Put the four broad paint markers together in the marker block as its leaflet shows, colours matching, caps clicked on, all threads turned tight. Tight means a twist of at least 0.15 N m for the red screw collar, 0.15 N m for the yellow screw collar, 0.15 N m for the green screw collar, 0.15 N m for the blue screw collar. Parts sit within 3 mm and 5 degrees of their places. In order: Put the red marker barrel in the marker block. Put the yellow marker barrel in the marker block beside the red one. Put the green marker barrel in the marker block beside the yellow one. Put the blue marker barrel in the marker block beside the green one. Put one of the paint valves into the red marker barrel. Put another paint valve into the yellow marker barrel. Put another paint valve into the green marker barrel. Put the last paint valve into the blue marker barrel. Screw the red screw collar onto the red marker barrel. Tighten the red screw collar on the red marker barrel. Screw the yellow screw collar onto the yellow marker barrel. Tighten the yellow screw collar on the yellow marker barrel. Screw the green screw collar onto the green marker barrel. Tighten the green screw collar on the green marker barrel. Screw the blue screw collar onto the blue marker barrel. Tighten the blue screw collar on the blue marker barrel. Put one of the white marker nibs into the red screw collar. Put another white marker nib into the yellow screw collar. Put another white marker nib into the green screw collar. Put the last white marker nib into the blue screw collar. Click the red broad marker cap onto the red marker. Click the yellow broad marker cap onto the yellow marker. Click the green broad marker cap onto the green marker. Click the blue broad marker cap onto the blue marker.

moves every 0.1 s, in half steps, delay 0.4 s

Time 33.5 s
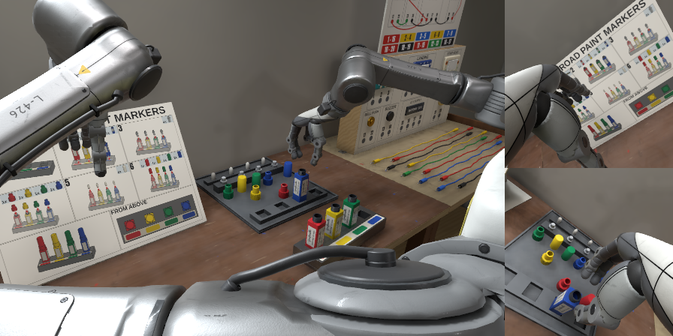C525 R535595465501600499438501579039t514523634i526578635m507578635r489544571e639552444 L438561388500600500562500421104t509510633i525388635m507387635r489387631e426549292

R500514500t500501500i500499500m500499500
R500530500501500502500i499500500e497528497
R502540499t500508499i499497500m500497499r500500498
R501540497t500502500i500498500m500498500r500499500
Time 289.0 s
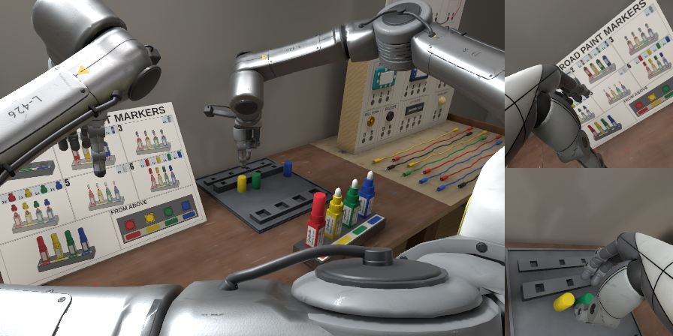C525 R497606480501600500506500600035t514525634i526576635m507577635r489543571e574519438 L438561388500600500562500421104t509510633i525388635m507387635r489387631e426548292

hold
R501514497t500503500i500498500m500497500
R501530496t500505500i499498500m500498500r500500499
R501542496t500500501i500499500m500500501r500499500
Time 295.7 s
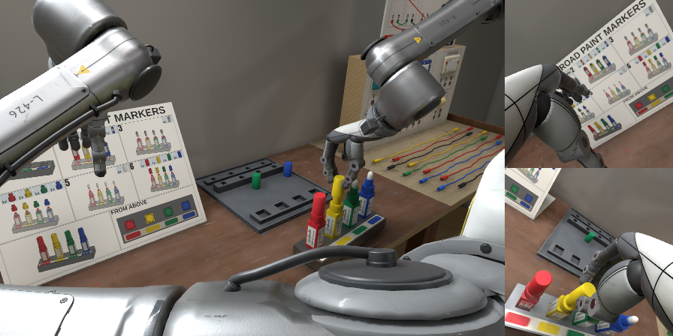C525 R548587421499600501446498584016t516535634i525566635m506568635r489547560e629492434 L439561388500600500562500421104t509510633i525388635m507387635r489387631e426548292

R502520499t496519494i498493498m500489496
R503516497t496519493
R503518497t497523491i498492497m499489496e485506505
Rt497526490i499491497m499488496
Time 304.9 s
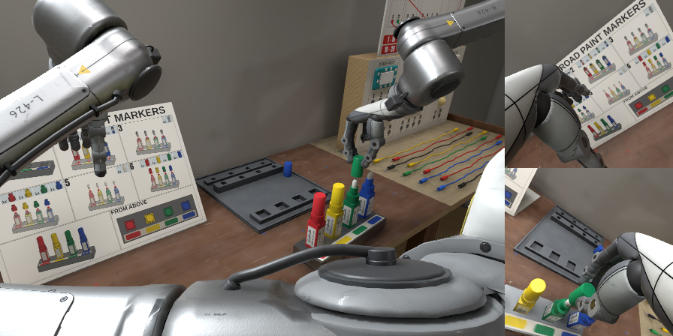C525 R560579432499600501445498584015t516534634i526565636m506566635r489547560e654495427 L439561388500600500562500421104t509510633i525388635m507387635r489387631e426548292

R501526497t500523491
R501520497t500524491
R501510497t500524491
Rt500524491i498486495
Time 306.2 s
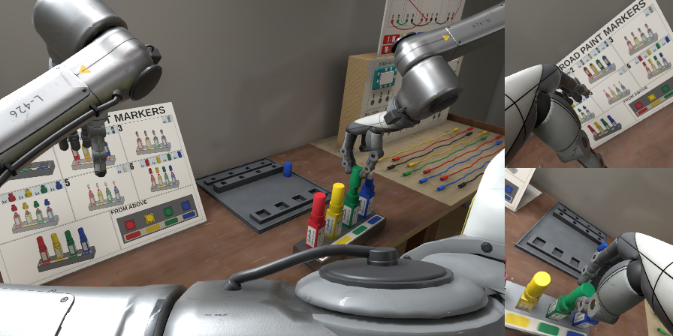C525 R560586432497600501445498584015t516534634i527565636m506566635r489547560e652497429 L439561388500600500562500421104t509510633i525388635m507387635r489387631e426548292

R501522497t500524491
R501518497t500524491
R501514497t500524491e483498505
R501516497t499524491e482500508
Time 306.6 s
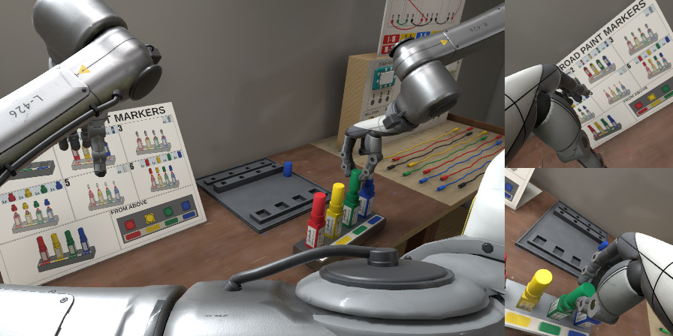C525 R560589432497600501445498584015t516534633i527565636m506566635r489547560e650498430 L439561388500600500562500421104t509510633i525388635m507387635r489387631e426549292

R502520499t500524491i496486494
R502520499t500525491
Rt503527490i497487495m500488495
R504506499t503528489i498486495
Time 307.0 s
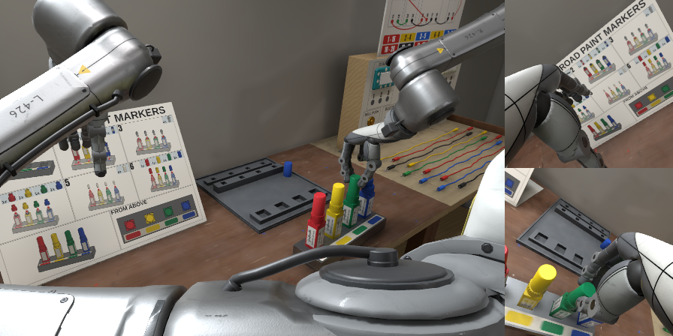C525 R560592432497600501445497584015t516534633i526564635m506566634r489547560e648498431 L439561388500600500562500421104t509510633i525388635m507387635r489387631e426548292

R506496498t503528489
R504490499t503528489m499487495
R502484499t503528490
R501484497t503528490
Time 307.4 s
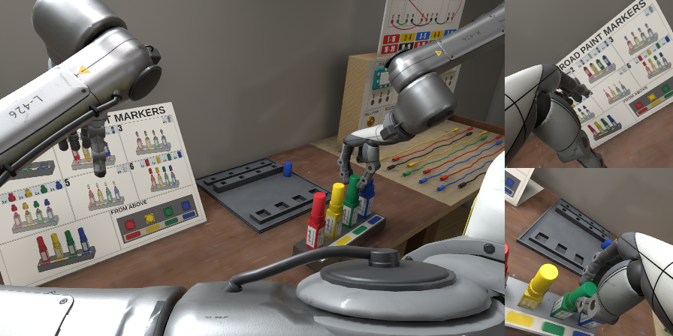C525 R560592432497600501445497584015t516534633i526564635m507565634r489547560e648498432 L438561388500600500562500421104t509510633i525388635m507387635r489387631e426549292

Rt503528490
Rt503527490m500488494
Rt503526490i497487495
R501500497t503524491m500489495
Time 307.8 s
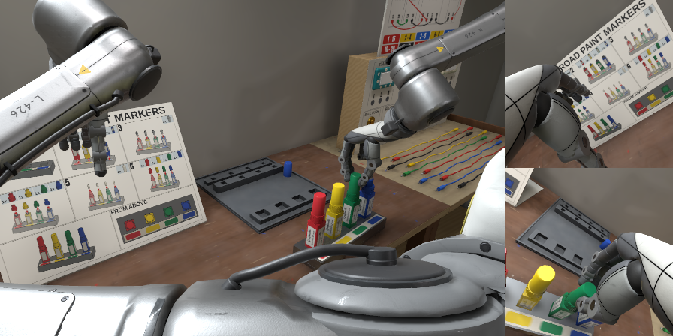C525 R560590432497600501445498584015t516534634i526564635m506565635r489547560e649498431 L439561388500600500562500421104t509510633i525388635m507387635r489387631e426548292

R501506497t503524491
R501512497t502518494i498491497m500492497
Rt501506498i499497499m500497499
Rt500499500i500501500m500501500
hold
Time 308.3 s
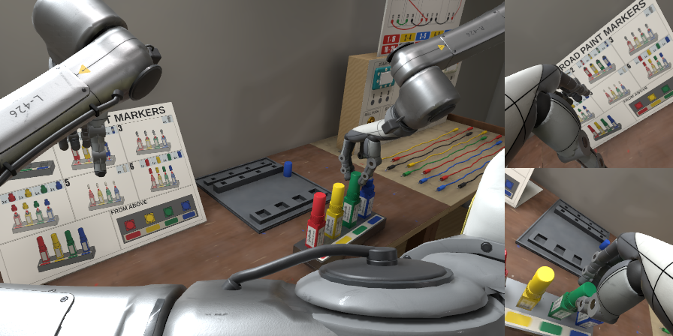C525 R560591432497600501445498584015t516534634i526564635m506565634r489547560e649498431 L439561388500600500562500421104t509510633i525388635m507387635r489387631e426548292

R501498497500498500500i500501500m500501500
R501498497500496500500t500500499i500501500m500501500
R502498499500496500500t500498500i500503500m500503500
R502498499502496499500t499494500i500508500m500507500r500498503
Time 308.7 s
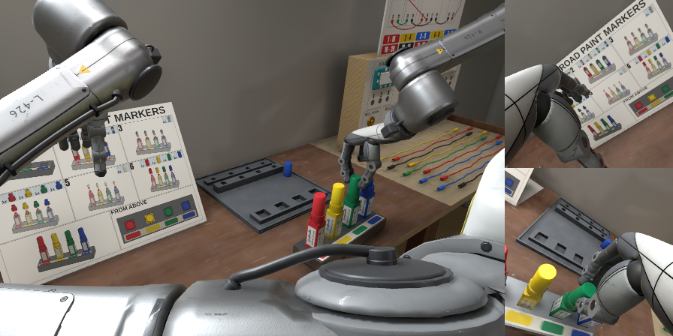C525 R560592432497600501445498584019t515531634i526566635m506567635r489547560e649498431 L439561388500600500562500421104t509510633i525388635m507387635r489387631e426548292

R502496499502496499500t499495500i500508500m500507500r500497507
R501478497t500497500i500505500m500504500r500497507
R500456500r500498507
R493438517500510500500t500499500i500502500m501502500r500499505
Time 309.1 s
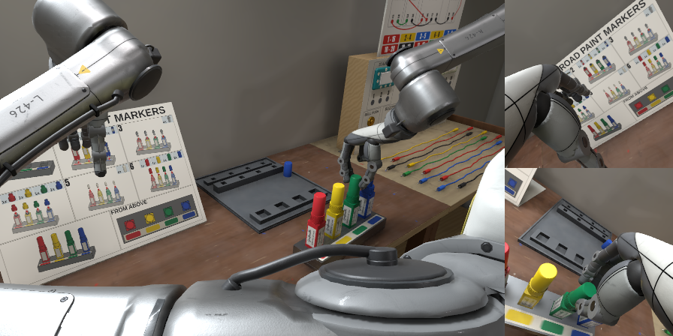C525 R560592432497600501443498582022t515530634i526568635m506569635r489547560e649499431 L439561388500600500562500421104t509510633i525388635m507387635r489387631e426548292

R485434538498522501500e490474488
R474450563498532501500
R466472578499536498500
R465490587501536497500
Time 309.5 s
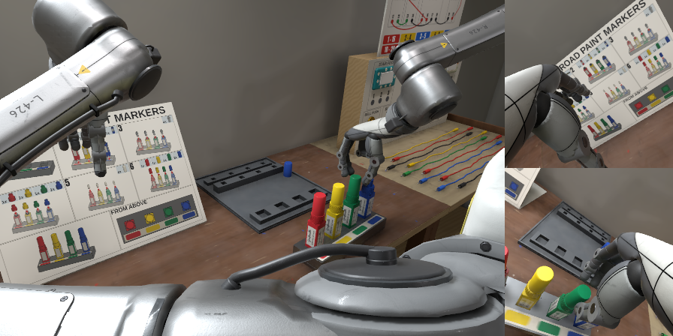C525 R560586433498600501443498582032t515526634i526575635m506574635r489543569e653497429 L439561388500600500562500421104t509510633i525388635m507387635r489387631e426548292

R465500589502538499500
R467508588500538500500e422498525
R467512586500538500500
R467516586502536499500
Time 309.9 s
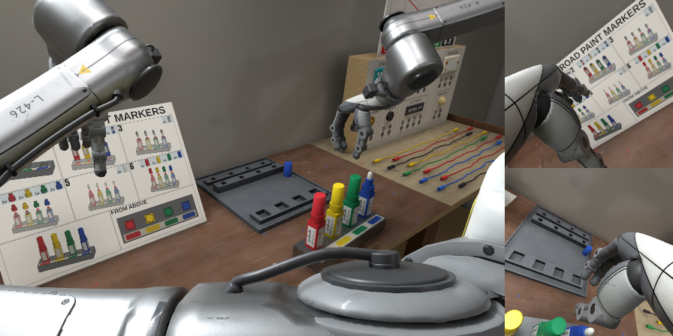C525 R553577449499600501466499594035t514525634i526576635m507576635r489543571e644493430 L438561388500600500562500421104t509510633i525388635m507387635r489387631e426549292

R467524586502538499500
R467528586502538499500
R466532584502536499500
R468536584502530499500
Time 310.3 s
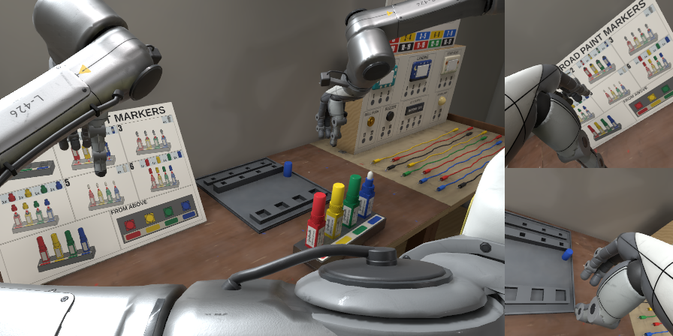C525 R547579465499600500489500599035t514525634i526576635m507576635r489543571e629493435 L439561388500600500562500421104t509510633i525388635m507387635r489387631e426548292

R468544584503522501500e420546519
R468554584503512501500
R470560579
R478566562
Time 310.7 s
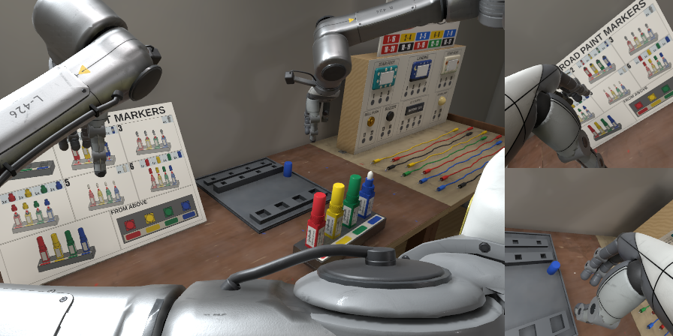C525 R539586485500600499517501598035t514525634i526576635m507576635r489543571e612500440 L438561388500600500562500421104t509510633i525388635m507387635r489387631e426548292

R486564542
R493556523
R498542507
R502522499
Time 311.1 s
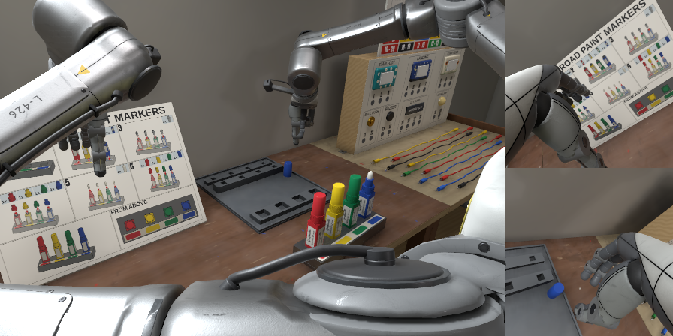C525 R533597500500600499523501597035t514525634i526576635m507576635r489543571e600511443 L438561388500600500562500421104t509510633i525388635m507387635r489387631e426548292

hold
R501500497
hold
R501502497t500501500i500498500m500499500
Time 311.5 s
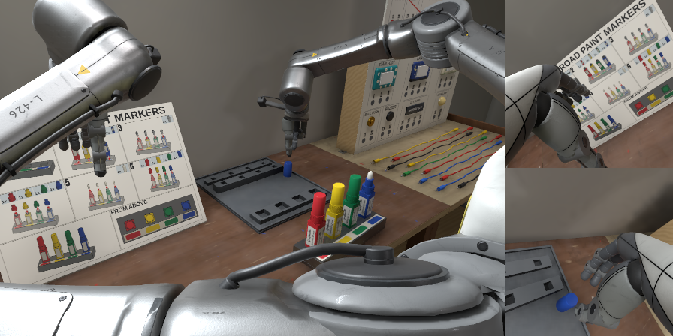C525 R531607505500600499523501597035t514525634i526576635m507576635r489543571e596518444 L438561388500600500562500421104t509510633i525388635m507387635r489387631e426548292

R499516498i499499500m499500500
R497532499t500508499i499496499m499497499r500501499
R499540498t500502500i500498500m500498500r500500501
R501540497t500504500i500497500r500501500
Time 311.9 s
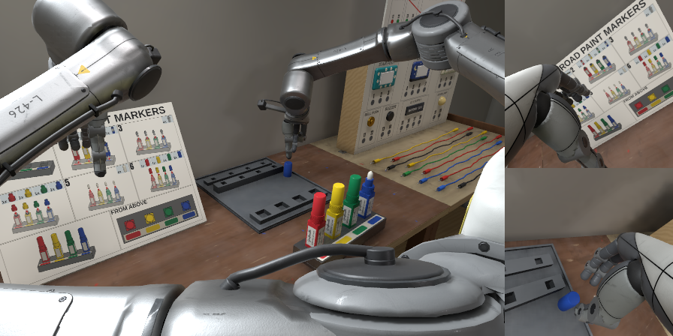C525 R531608505500600500523500597035t514525634i526576635m507576635r489543571e596518444 L438561388500600500562500421104t509510633i525388635m507387635r489387631e426548292

R501532497t500498501i500501501m500501501r500500501
R501518497t500502501i500498500m500498501
R502508499t501505500i500494500m500494500
R501502497502500499500t501506500m500490500
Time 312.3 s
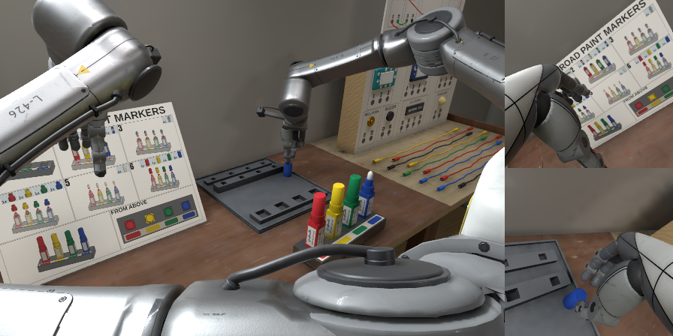C525 R531616505500600500523500597028t515529634i526573635m507574635r489543571e594522445 L438561388500600500562500421104t509510633i525388635m507387635r489387631e426548292

R501500497t501505500i500495500m500495500
Rt500499500i500495500m500501500
Rt501507498i500497499m500497498
Rt502518494i499492497m500491496r500500497
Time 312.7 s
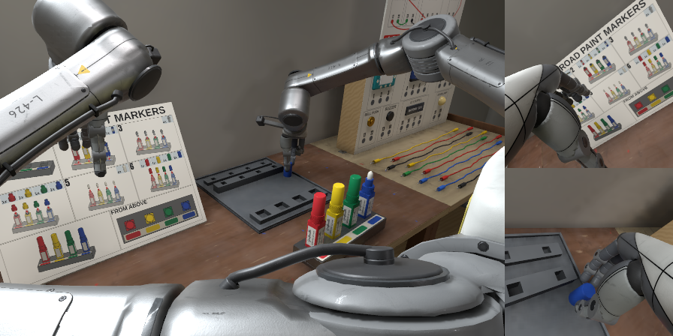C525 R530619505500600500523500597020t516533634i526568636m507569635r489544571e593524445 L439561388500600500562500421104t509510633i525388635m507387635r489387631e426548292

Rt502523492i498491496m499489496
Rt502521493r500500497
Rt502520493r500500497
Rt502519494r500500497
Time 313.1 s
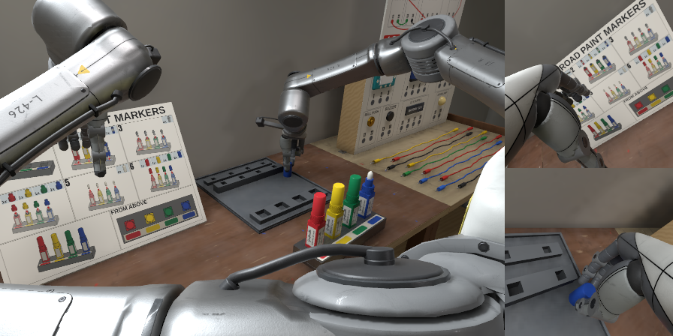C525 R530619505500600501523499597018t516533634i526566636m507568635r489544571e593524445 L438561388500600500562500421104t509510633i525388635m507387635r489387631e426548292

Rt502519493r500500497
R503496497t501519494r500500497
Rt501519493r500501497
Rt501519494r500501497
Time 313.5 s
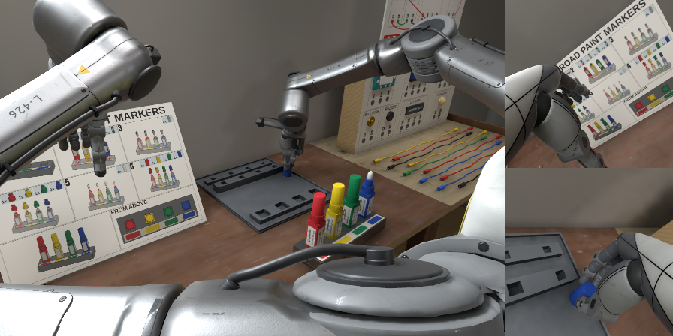C525 R530619505500600501523499597016t516535634i525566635m506567635r489544567e593524445 L438561388500600500562500421104t509510633i525388635m507387635r489387631e426548292

Rt501519493r500501497
Rt501519494r500501498
R501488497t501519493
R503468495500502500500t501519494r500502499
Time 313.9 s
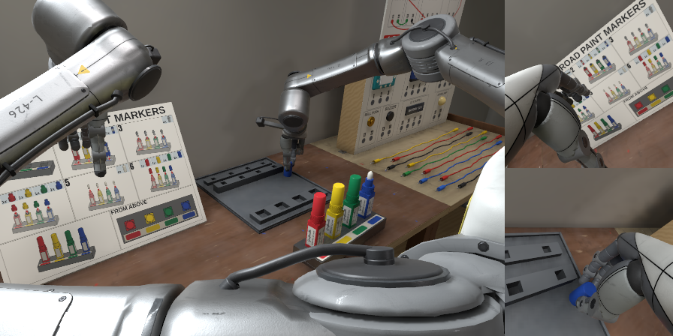C525 R531618504500600501523499597016t516535634i525566635m506567635r489545563e594524445 L438561388500600500562500421104t509510633i525388635m507387635r489387631e426548292

R510446484500508500500t501519494
R521432468500516500500t501519494
R532428450500522500500t501521493i498490497m500490496
R541428437500526500500t501523491i498488496m500488495e525438486
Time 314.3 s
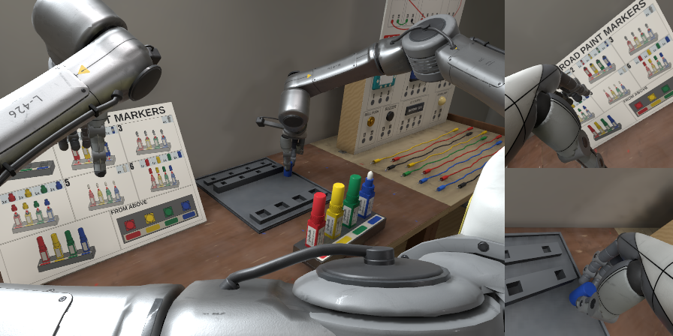C525 R531617504500600500523499597016t516535634i525566635m506567635r489545561e594522445 L438561388500600500562500421104t509510633i525388635m507387635r489387631e426548292

R548434426499528498500t501526490i498487496m500487495
R550440421499528498500t502527489i498486495m500486494
R552444420499528498500t501527489
R552448420499530498500t501527489
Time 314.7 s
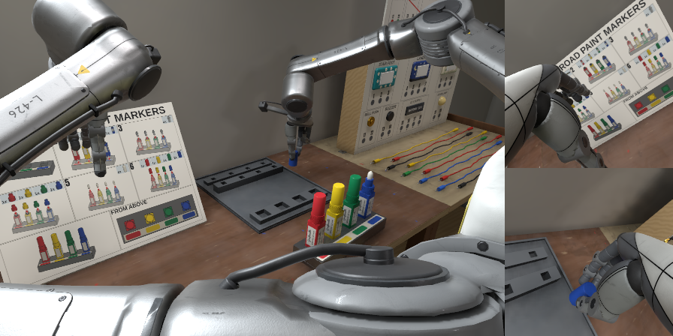C525 R535604497499600501534499594016t516535634i525567635m506567635r489547560e600510443 L438561388500600500562500421104t509510633i525388635m507387635r489387631e426548292

R554452418497530497500t501527490
R555454415497528497500t501527490
R554458413497528497500t501527490e526466483
R554460413499528498500t501526490
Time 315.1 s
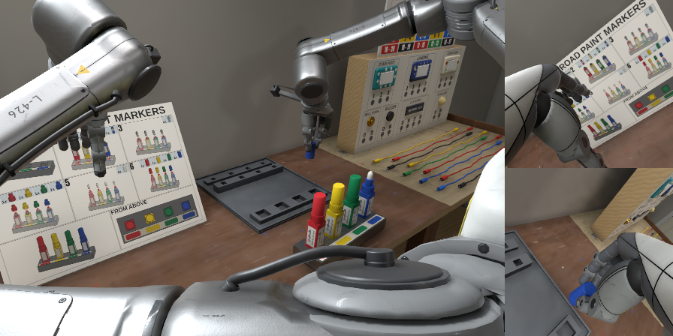C525 R547590479499600503554498584015t516535634i525566635m507567635r489547560e609499439 L438561388500600500562500421104t509510633i525388635m507387635r489387631e426549292

R556464413499528498500t501526490
R557468415499528496500t501526490m500487494
R552476420497526497500t501526490
R545486431497522497500t501526490i498487495
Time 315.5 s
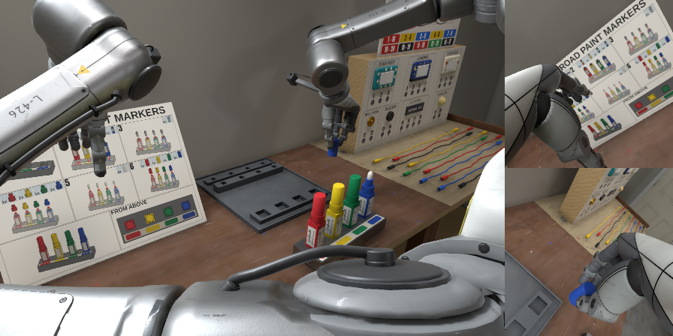C525 R556583464500600502568498573015t516535634i525566635m507567635r489547560e616492436 L439561388500600500562500421104t509510633i525388635m507387635r489387631e426549292

R534500447497516497500t501525490e505494496
R519514469497510499500t501525490
R508518487t501525490
R505512494t500523492i498489497m499489495
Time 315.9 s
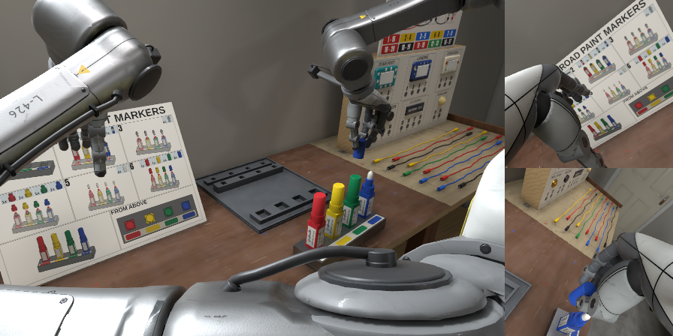C525 R568577446501600503581498558015t516535634i526566635m507567635r489547560e623489433 L439561388500600500562500421104t509510633i525388635m507387635r489387631e426549292

R503502497499500498500t499518494i498492497m499491496
Rt500518494
R501498497t499518494i498491497
R500504500t500518494
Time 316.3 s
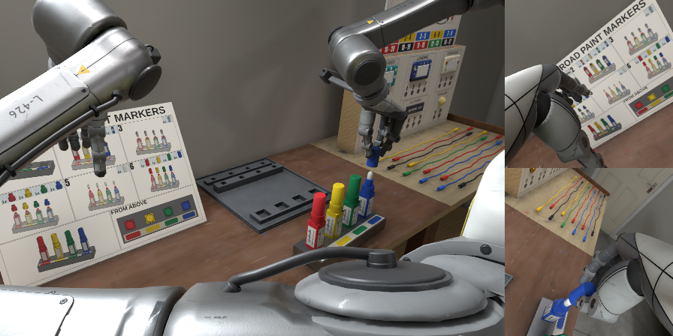C525 R571580442502600502584498555016t516535634i526566635m508567635r489547560e623489434 L438561388500600500562500421104t509510633i525388635m507387635r489387631e426549292

R500514500499500498500t500519494m499490496
R500522500t500519494
R500526500t500519494
R502522499t500519494
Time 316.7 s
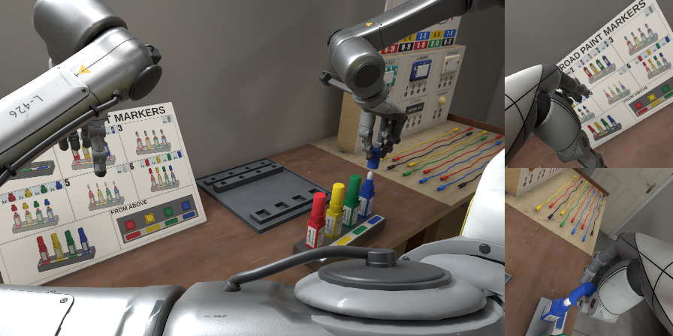C525 R571580442502600502584497555016t516535634i526566635m507567635r489547560e622489434 L439561388500600500562500421104t509510633i525388635m507387635r489387631e426549292

R502514499502500499500t499519494
R501506497t499519493
R501502497t499519493
Rt499519493
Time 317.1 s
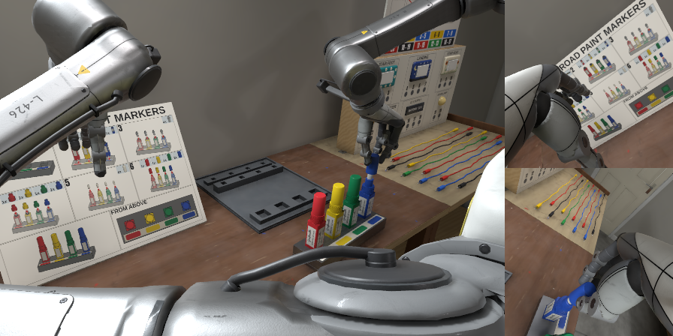C525 R571585443503600501584496555016t516535634i526566635m506567635r489547560e620492435 L438561388500600500562500421104t509510633i525388635m507387635r489387631e426549292

Rt499519494
Rt499519494
Rt499519494
R502502499t499519494
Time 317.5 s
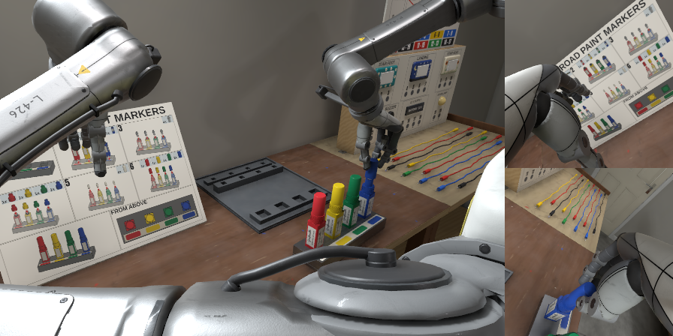C525 R571586443504600502584496555016t516535634i526566635m506567635r489547560e619492436 L438561388500600500562500421104t509510633i525388635m507387635r489387631e426549292

R502508499t499519494
R501514497t499519494
R499518498t499519494
R502522499t499520493i498490497m500489496
R503526501t499523492i498488496m500488495
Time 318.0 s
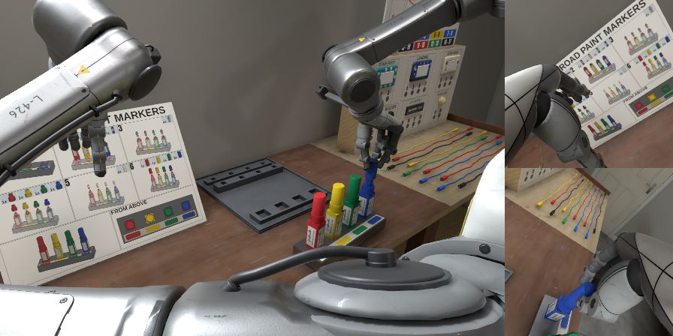C525 R571587443504600502584496555016t516535634i526566635m506567635r489547560e619493436 L438561388500600500562500421104t509510633i525388635m507387635r489387631e426549292

R502518499t499519494i499490497m500490496
R501514497t498519494
R503518497t499522492i498490496m500489495
R501518497t499525491i497488496m500488495
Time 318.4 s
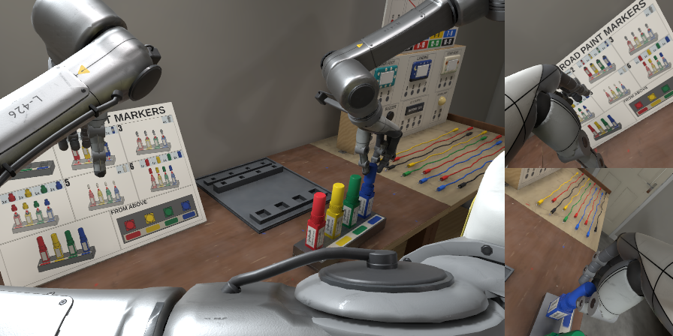C525 R571591443504600502584496555016t516535634i525566635m506567635r489547560e617495437 L438561388500600500562500421104t509510633i525388635m507387635r489387631e426549292

R502516499t503528489i497487496m499487495
R503510501t503528489i498487496m499487495
R504502501t503528489
R504494499t503527489e499494496
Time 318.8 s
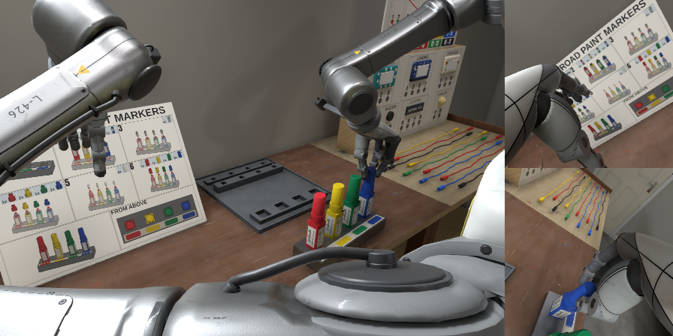C525 R571592443504600503584495555015t516535634i526566635m507566634r489547560e616496438 L438561388500600500562500421104t509510633i525388635m507387635r489387631e426549292

R503488497t503527489e499490496
R503484497t503527489
Rt502520493i497490497m500489496
R501494497t502518494m500490496
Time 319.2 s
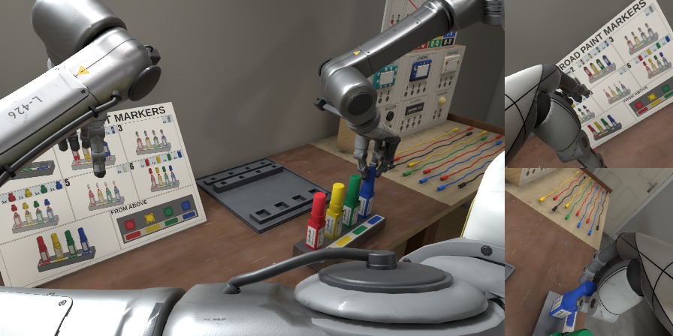C525 R571592443504600502584496555015t516535634i526566635m506567635r489547560e616495437 L438561388500600500562500421104t509510633i525388635m507387635r489387631e426549292

Rt502518494
Rt502518494
Rt502518494i499491497
Rt502518494
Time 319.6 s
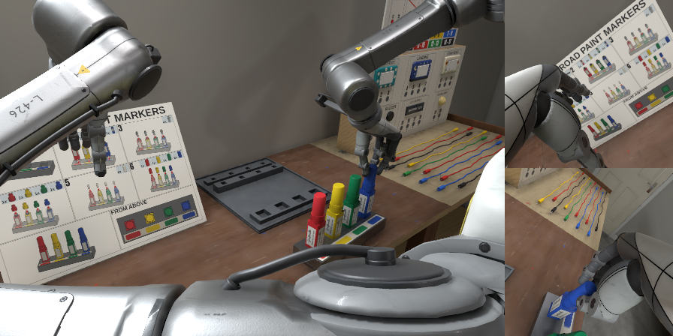C525 R571590443504600502584496555015t516535634i526567635m506567635r489547560e617494437 L439561388500600500562500421104t509510633i525388635m507387635r489387631e426548292

R501502497t502519494
R501506497t501514496i499493498m500493498
Rt500505499i499498499m500497499
R502500499t500500499i500501500m500501500
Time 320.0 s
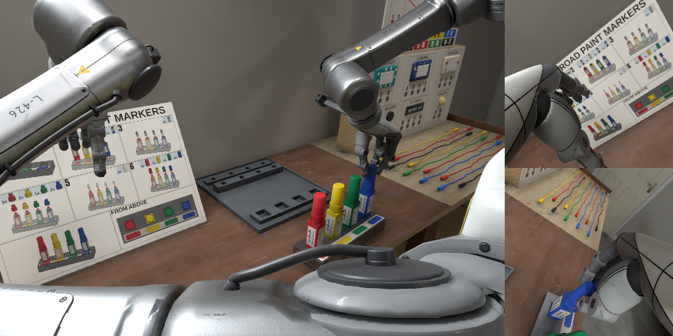C525 R571590443504600502584496555016t516535634i526566635m506567635r489547560e617494437 L438561388500600500562500421104t509510633i525388635m507387635r489387631e426548292

R502498499500498500500t500500499
Rt500500499i500501500m500501500
R501498497500496500500t500499500i500501500m500501500
R501498497500496500500t500498500i500503500m500503500
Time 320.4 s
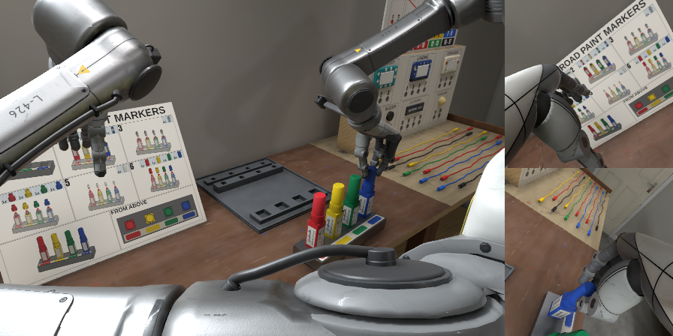C525 R571591443504600502584496555017t516534634i526567635m506567635r489547560e616494437 L438561388500600500562500421104t509510633i525388635m507387635r489387631e426548292

R501498497500496500500t499494501i500506500m500506500r500499503
R501494497500496500500t499495500r500497506
R502476499m500503500r500497507
R503454497t500499500r500498507
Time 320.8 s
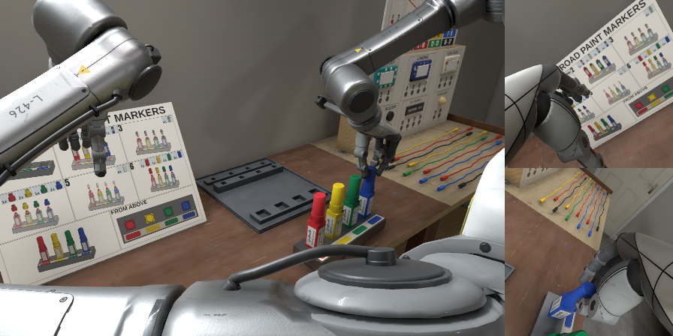C525 R571591443504600502582496556021t516532634i526569635m506569635r489547560e617494437 L438561388500600500562500421104t509510633i525388635m507387635r489387631e426548292

R511430488t499497500i500503500m500503500r500499505
R519414475499502503500t499494500i500507500m500506500
R535412457t498491500i500510500m500509500r500500502e557462467
R547418443499504503500t498489500i500511500m500511500e562466465
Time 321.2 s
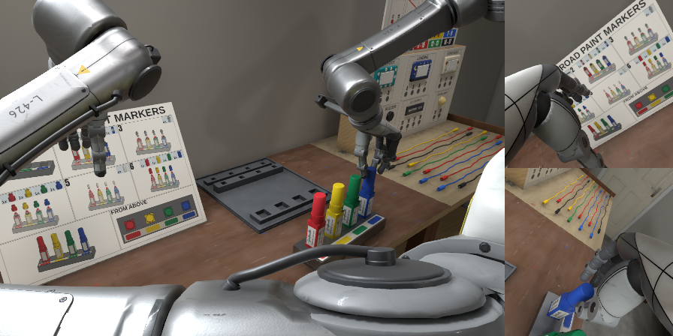C525 R571587443504600502581496558031t515527634i526574636m506575635r489544568e619492436 L438561388500600500562500421104t509510633i525388635m507387635r489387631e426548292

R552424433497504503500t498488500i500511500m500511500e567476466
R553432431497504503500t498488500i500511500m500511500e566484469
R551446436496504501500t498489500i500511500m500511500e555490474
R545460444t498489500i500511500m500511500e544496480
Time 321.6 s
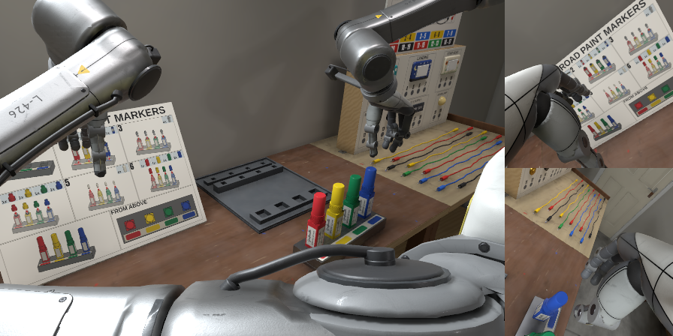C525 R576571437502600502582497558046t514520634i526582636m506582635r489543571e631485429 L438561388500600500562500421104t509510633i525388635m507387635r489387631e426549292

R532486461497502499500t498489500i500511500m500512500e524500490
R517506476t498489500i500511500m500511500
R507510489t498489499i499508500m500511500
hold
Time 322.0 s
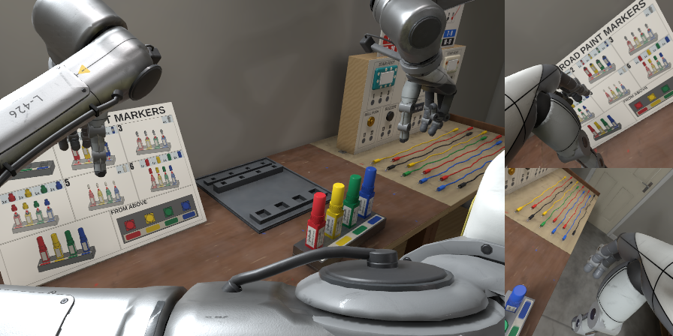C525 R586558423499600500583500555074t511506634i526596636m506596635r489543571e645482423 L439561388500600500562500421104t509510633i525388635m507387635r489387631e426549292

Ri500504499
Rm500502500
hold
hold
